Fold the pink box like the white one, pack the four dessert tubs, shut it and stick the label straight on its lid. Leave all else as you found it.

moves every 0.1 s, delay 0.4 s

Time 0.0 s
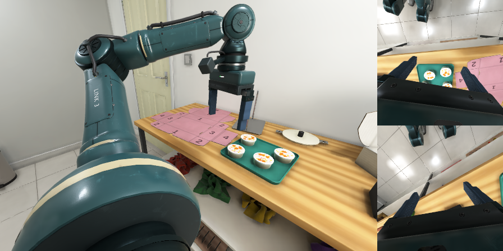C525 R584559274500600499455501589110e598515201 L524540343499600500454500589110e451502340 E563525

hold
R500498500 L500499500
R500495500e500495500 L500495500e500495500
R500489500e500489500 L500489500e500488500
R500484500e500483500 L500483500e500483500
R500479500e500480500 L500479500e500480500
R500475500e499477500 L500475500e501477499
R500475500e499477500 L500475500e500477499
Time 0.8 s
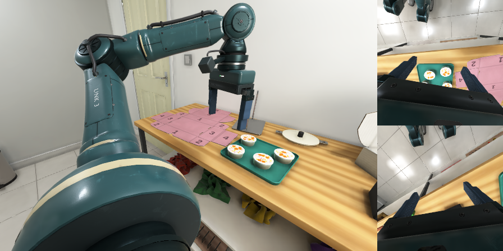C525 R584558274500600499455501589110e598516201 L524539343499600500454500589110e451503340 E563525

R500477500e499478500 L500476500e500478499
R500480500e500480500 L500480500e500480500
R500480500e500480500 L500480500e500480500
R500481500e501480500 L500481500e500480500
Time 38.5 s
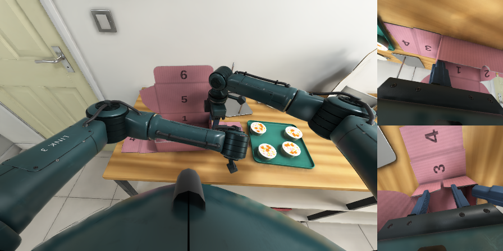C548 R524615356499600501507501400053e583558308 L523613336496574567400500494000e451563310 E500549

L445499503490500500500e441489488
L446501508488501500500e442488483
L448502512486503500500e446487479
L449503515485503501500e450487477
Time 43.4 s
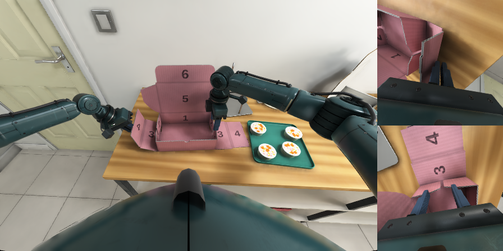C548 R525615356500600501506501400054e583558308 L445621348545587521412547495009e379557277 E500549

L525500515509495507500
L526504516508496509515
L526507517507496511500e526508528
L525509516506497512500
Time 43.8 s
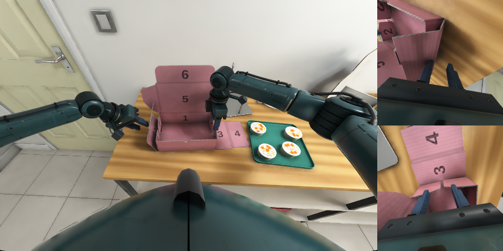C548 R525615356500600501506501400053e583558308 L453613349541583537411546495033e378556277 E500549

L514513511504498513500
L502518507502499514487
L495519504500499515500
L494518502499500515479
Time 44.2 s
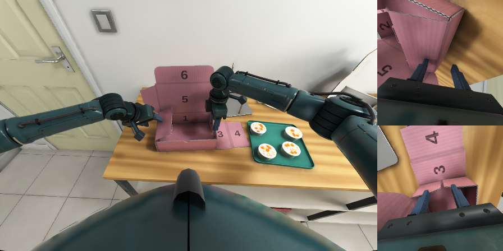C548 R525615356500600501506501400053e583558308 L464614355528582550407535495056e387559287 E500549

L495518501499500514500
L492523501498499514481
L490527500497499511500
L487529500496499507460
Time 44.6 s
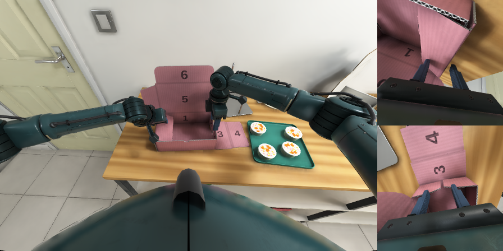C548 R525615356500600501506501400053e583558308 L467618358511583554402517494045e396562294 E500549

L486529500
hold
L486529500495498506500
hold
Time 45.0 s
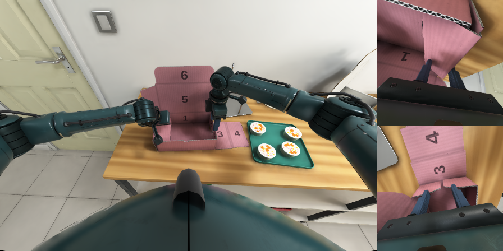C548 R525616357500600502506502400053e583558309 L468619359501583556400505496040e399562298 E500549

hold
L486528500
hold
hold
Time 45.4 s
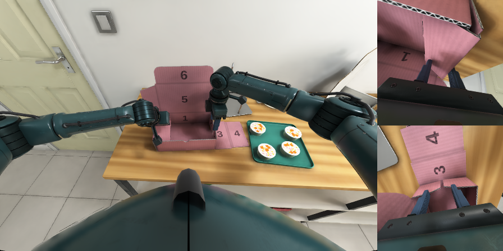C548 R525616357500600502506502400053e582558309 L468619359503582557400506496039e399563298 E500549

hold
hold
hold
hold
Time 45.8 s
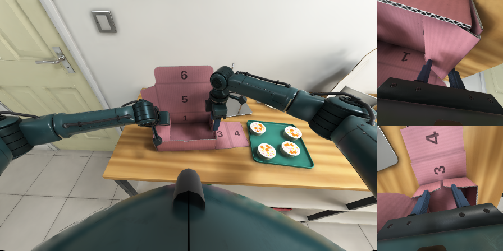C548 R525616357500600502506502400053e582558309 L468619359503582557400506496039e399563298 E500549

hold
hold
hold
hold
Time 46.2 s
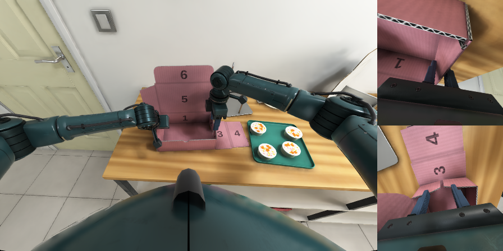C548 R525615356500600501506501400054e583558308 L466624358500584554400503495016e400564297 E500549

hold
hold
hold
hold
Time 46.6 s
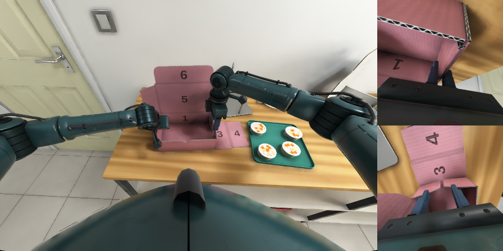C548 R525615356500600501506501400054e583558308 L466625358498584554400501495010e400564297 E500549

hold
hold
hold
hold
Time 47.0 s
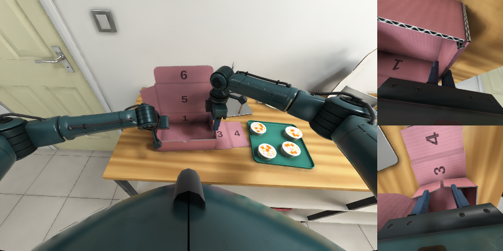C548 R525615356500600501506501400053e583558308 L465625358498584554400501495009e400564297 E500549

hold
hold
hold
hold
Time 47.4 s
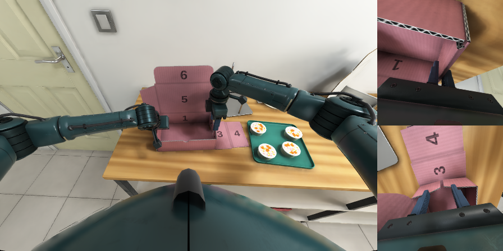C548 R525615356500600501506501400053e583558308 L465625358498584554400500495008e400564297 E500549

R505498500499502500500
R512486500499505500500
R528483501499515500500
R541490500500524500460e529493488 L497503499
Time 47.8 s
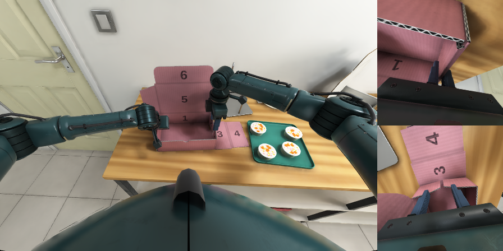C548 R525615356500600501506501400053e583558308 L465625358497584554400500495008e400564297 E500549

R546501500500530500460 L489503499
R540508500500532500460 L481502498
R529512500500533499460 L477502497
R520514500500533499500 L479502497e486494491
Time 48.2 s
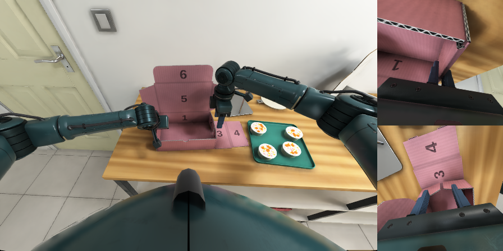C549 R531611356500600500496500400055e588556306 L465625358497584554400500495008e400564296 E500549

R515516500500533500500 L487505498
R513516501501532500500 L494509499
R511516501501532499500 L499510499
R510517501500532499500e503506495
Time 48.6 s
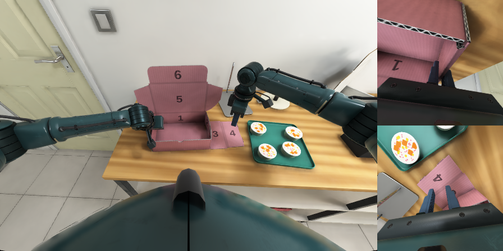C549 R548613356500600500452500412023e598557300 L459625357497584554400500494008e396563293 E500549

R509524501500531500500e501509496
R509529500500528500500e500511496
R506529500500518500500
R502524501500508500500
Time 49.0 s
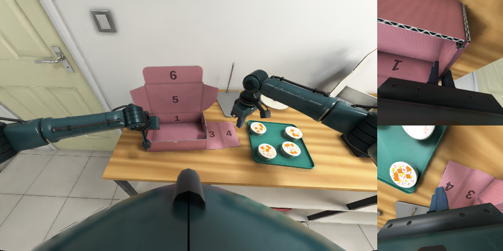C549 R553619357500600500417500444000e600560298 L456625357497584554400500494008e393562292 E500549

R500515501
hold
hold
R497502503500499500500
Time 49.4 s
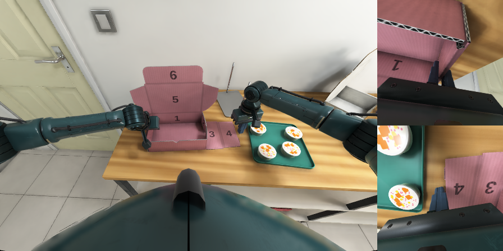C549 R557630356500600500402500479000e600564296 L456625357497584554400500494008e393562292 E500549

R494500506
R492500506
R494500503
R496496501
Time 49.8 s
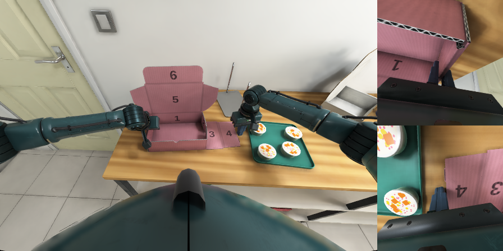C548 R557633357500600500402500481000e600566296 L456625357497584554400500494008e394562293 E500549

R495492501 L499510499
R494486501500499503500
R491482501500499507500
R486478500499502512500
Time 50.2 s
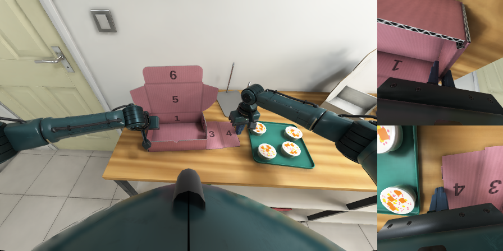C549 R555633358500600500402500481000e598566297 L456625357497584554400500494008e393562293 E500549

R480478500498505516500
R474481499498506518500
R471486498498506518500
R470495498497505518500
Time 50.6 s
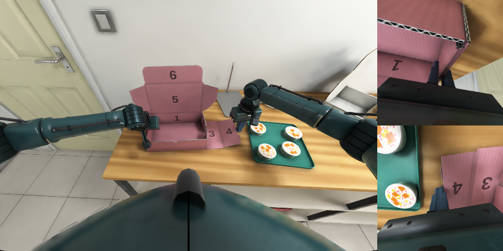C549 R554626358495600500402495481000e599564297 L456625357497584554400500494008e393562292 E500549

R475503498497504517500
R483514499498502515500
R490523499499501511500
R494527500499500506500
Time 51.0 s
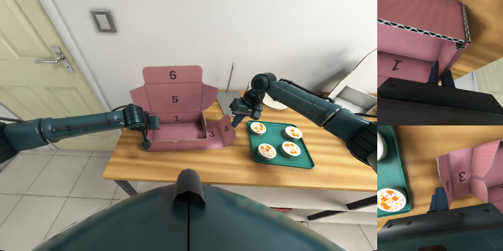C549 R545619357471596499405471491000e602564295 L455625357497584554400500494008e393562292 E500549

R496523500500500502500
R495507500504501501500
R495490501507503501500e512495493
R494479501509504500500
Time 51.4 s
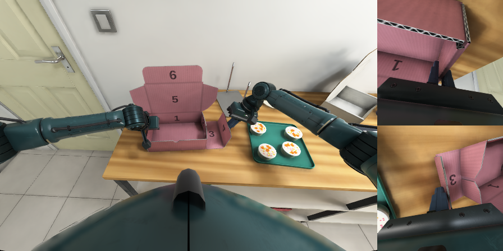C549 R540625357454589497411454495000e601570292 L455625357497584554400500494008e393562292 E500549

R492477501510505500510
R488476501511506501500
R483476500511505501522
R478478500510505501500
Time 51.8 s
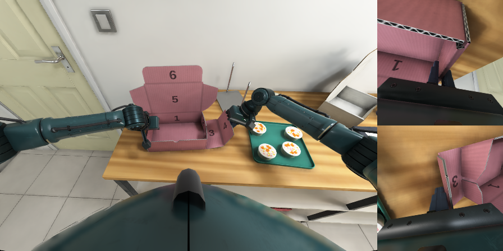C549 R538626357453588504412453495000e602572290 L456625357497584554400500494008e393562292 E500549

R476482501510505501516
R475488505511505499500
R474494509511505497514
R473499513510505495500
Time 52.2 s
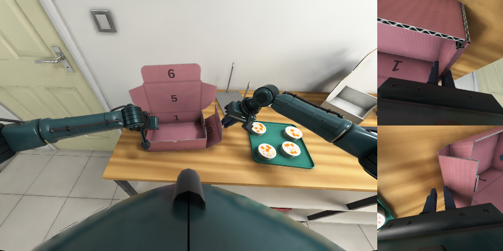C549 R533616356454586522412454494022e607569287 L455625357497584554400500494008e393562292 E500549

R473503514510504492515
R473507513509504490500
R473509511508503489500
R484514509505501487500e475502515
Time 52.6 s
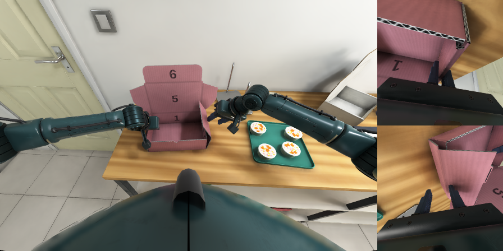C549 R523611358458582538410457494045e605570289 L455625357497584554400500494008e393562292 E500549

R498517507503501486487e483499511
R506518504502501485500
R506517502501501485476
R505517501500500486500
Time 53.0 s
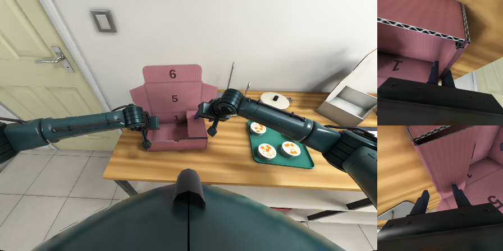C548 R512613362472582550405471494057e594573296 L455625357496584554400500494008e394562292 E500549

R508522501499500487481
R511521502499501491500
R509512502
R506507501
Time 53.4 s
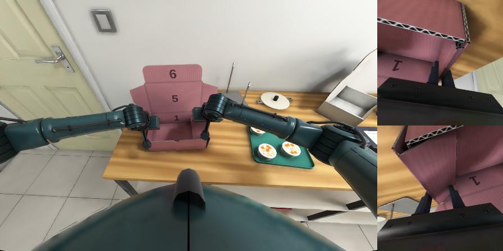C548 R512617364488583554401490493039e587573300 L456625357496584554400500494008e394562293 E500549

hold
hold
R503504500499500498477
hold
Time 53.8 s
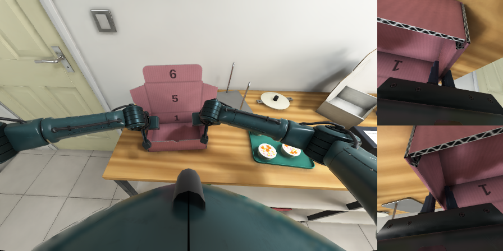C549 R514623364495584554400499494023e584574301 L456625357496584554400500494008e394562293 E500549

R503503501
R504503502499501499500
hold
hold
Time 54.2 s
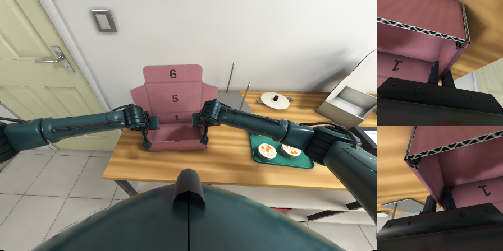C549 R514624363496584554400499493014e584574300 L456625357497584554400500494008e394562293 E500549

hold
hold
hold
hold
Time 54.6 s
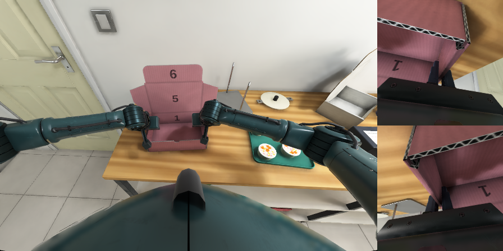C549 R514624363495585553400499493010e584574300 L456625357497584554400500494008e394562293 E500549

hold
hold
hold
hold
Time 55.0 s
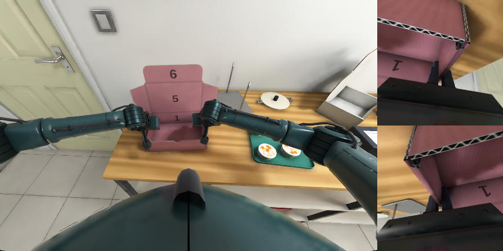C549 R514624363495585553400499493009e584574300 L456625357497584554400500494008e394562293 E500549

hold
R502504502500500499508 L500515501499500500508
R502506502 L500520503499499500500
R501508502500500499508 L500521504499499500508
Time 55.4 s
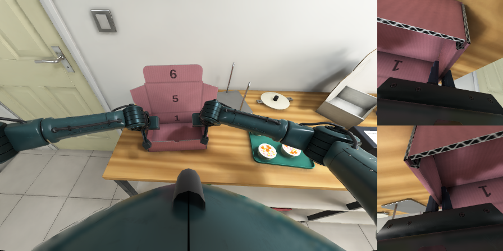C549 R514624363496585553400499493009e584574300 L456625357497584554400500494008e394562293 E500549

R500509502 L500519503
R499510502 L500518501
R499511502 L499519501
R499509501498499499508 L498519502500500502508
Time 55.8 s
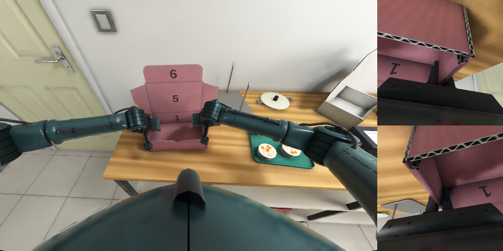C549 R514624364495584554400499493010e584574300 L456629358496584554400500493009e395563293 E500549

R499507501 L497517502501500504500
hold
R499505501499500499500
R499505501
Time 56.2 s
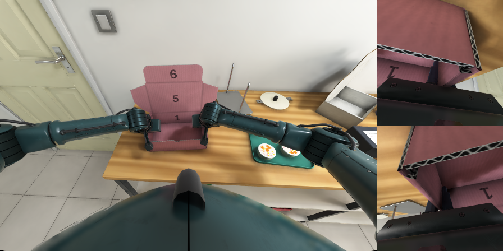C548 R514626365495584554400499493010e583575300 L456631358496585552400500493010e395565293 E500549

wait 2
R499507501 L498513502502500501500
R499510501 L499509502502500500500
R499513501 L499505502502500499500
R499515500 L500502502502500499500
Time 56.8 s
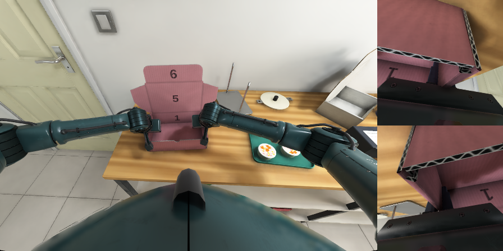C548 R514627365496584554400500493010e583575301 L456631358495586551400498493010e396565294 E500549

R499517500 L500502502502500499500
R499519500
R499518501500500499508 L500503502
hold
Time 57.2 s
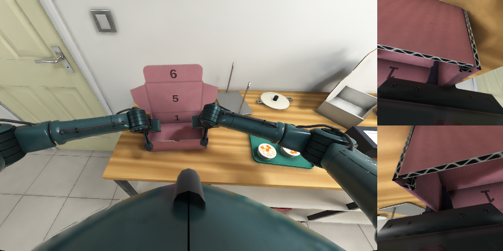C548 R514628364496585553400499493011e583576300 L456631358496585552400499493010e396564293 E500549

R499517501
hold
hold
hold
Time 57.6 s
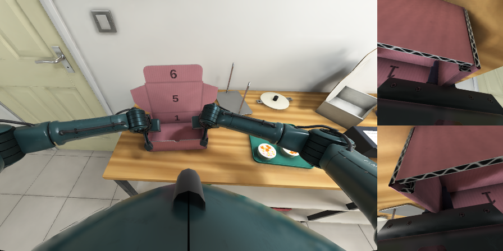C548 R514629364496585552400499493011e582576300 L456631358496585553400500493010e395565293 E500549

R500517501502500497517
R501518501502500495500
R502518501502500494500e494502501
R502517502502500494500
R502517502502500495500
R502517502502500496500
R502517502502501496500
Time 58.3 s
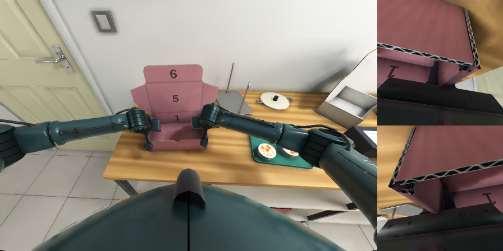C548 R514629364498585552400502493022e582576300 L456631358496585553400500493009e395565293 E500549

R501516502 L500504502
R498511502503501503500 L500509502
R495505502502501508500 L499514501e503503501
R496501501502501507500 L498517501500500502500
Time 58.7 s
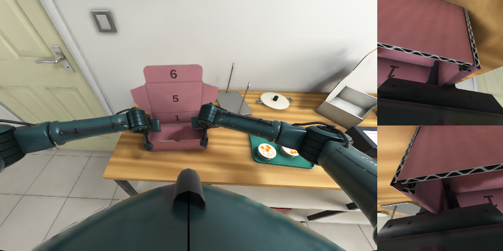C548 R515629364501586552401507492028e581575302 L456631358497585553400500493009e395565293 E500549

R498497502 L497518501500500504518
R499498502 L496518502501500505500
L495518502501499506500
L496518502501499506500
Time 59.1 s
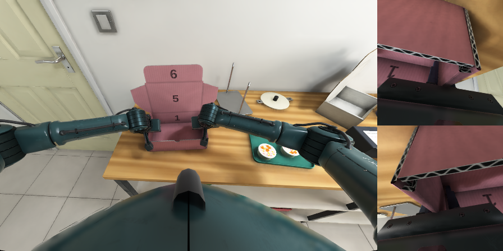C548 R514629364498586551400502492028e582575301 L456631358496585553400500493010e395564293 E500549

L496518502
L497518502502499503500
L498516502
L500511503503499497500
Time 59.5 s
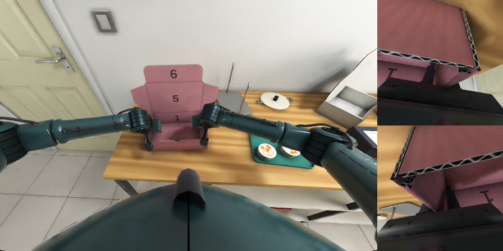C548 R514628364496585553400500493028e583575301 L455631358493586551400495494028e397564295 E500549

L503504503503499493500
L502499503503499494500
L500495503
hold
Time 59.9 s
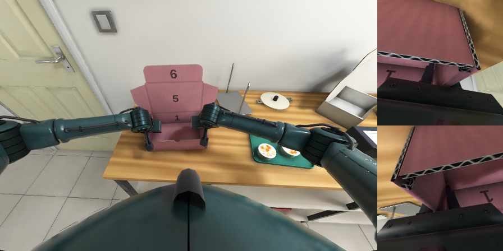C548 R514628364496585553400500493028e583575301 L455631358490586550401492494028e397564295 E500549

hold
L500500500
hold
hold
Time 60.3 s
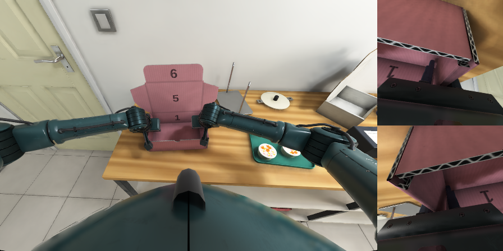C549 R514627364496585553400500493028e583575300 L456630358496586551400500493028e395564292 E500549

hold
hold
R500502500
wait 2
R501502500500500500472
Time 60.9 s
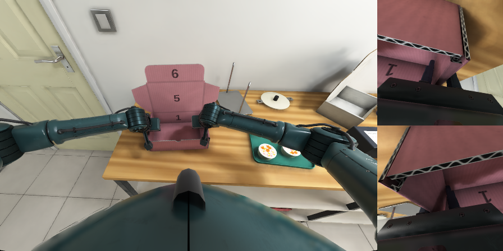C549 R514628364496585553400500493028e583575300 L456629358496585553400500493028e395564292 E500549

R503502501
R504502502
R504502502
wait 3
R500504502500500499497
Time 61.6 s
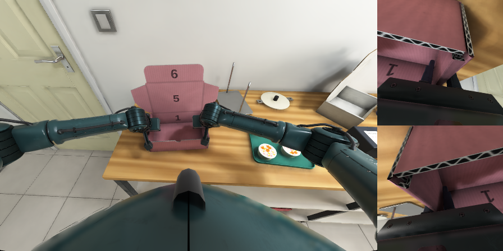C549 R515628364496585553400500493010e584575300 L456629358496585553400500493028e395564293 E500549

R500506502
R500510501
R500514501500499498507
R501518501
R501520500500500497507
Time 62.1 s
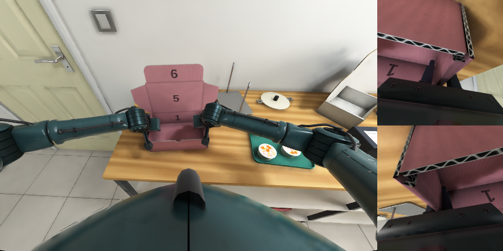C549 R515628365495585553400499492009e584575300 L456629358496585553400500493028e395564293 E500549

R501520500
R501518501501499498507
R501517501
hold
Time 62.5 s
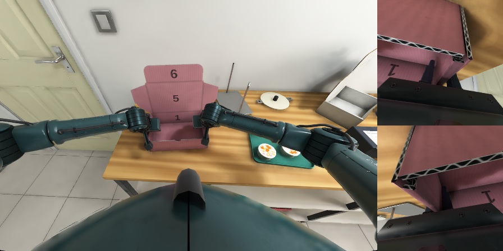C548 R515629365495585553400499492010e583575300 L456629358496585553400500493028e395564293 E500549

R501517501501500498518
R501519501501500497500
R502519502502500497500
R502519502503500496500
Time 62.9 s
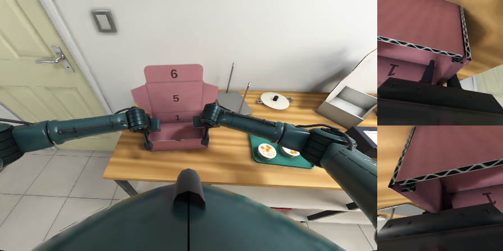C548 R515629365496585552400500492010e583576300 L456629358496585553400500493028e395564293 E500549

R503519502503500494500
R503519502503500494500
R503518502504501495500
R503518502504501496500
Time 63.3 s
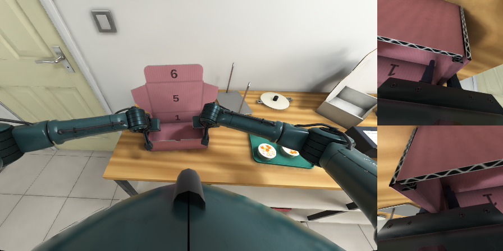C548 R515630365497586551400502491028e582575301 L456629358496585553400500493028e395564293 E500549

R502519502503501497500
hold
hold
R498511502503501504500
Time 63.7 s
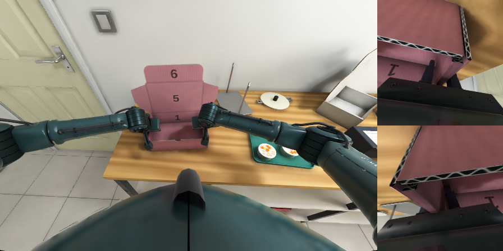C548 R516630365502586551401508491028e581575301 L456629358496585553400500493028e395564293 E500549

R496505502503501509500
R497499502503501507500e508500497
R499495502
R499495502 L500500500
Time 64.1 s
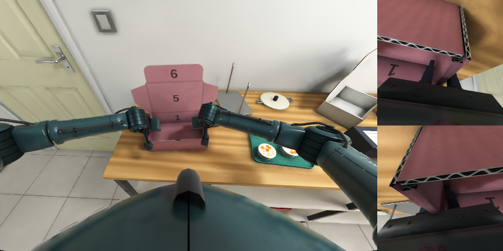C548 R516630365502586551401508491028e580575302 L456629358496585553400500493028e395564293 E500549

hold
hold
hold
R500500500
